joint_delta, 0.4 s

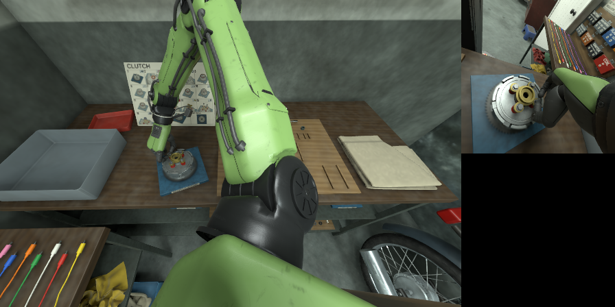R joints -47 136 99 40 58, 449 -307 92, 5 -9 -99, 0 100 -9, 5, tips 17 33 107, 18 62 107, 6 43 74, -10 40 66. Torso joints 674. Base. Head -66 52. Camera 80 -69 573, 25 -56 -79, -91 -41 0

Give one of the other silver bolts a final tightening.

R505500503499507497t500503500i500496501m500500500r500501499 T497 B500500500
